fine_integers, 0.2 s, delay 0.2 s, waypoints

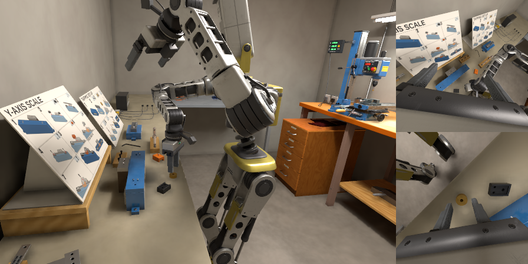R 321 68 51, 0 1 -100, 53 85 0, 45. L 423 189 452, 41 -62 -67, -79 -60 8, 110. Base. Camera 449 893 480, -25 -92 -32, -97 24 5
32113,6819,5054,-8657,-30150,-70,4491,42304,18867,45182,22909,-10874,9651,11000,0,0,0

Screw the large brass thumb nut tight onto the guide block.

32280,6626,3207,-8671,-30149,-87,4491,42379,18773,45187,22909,-10872,9647,11000,1,0,-5
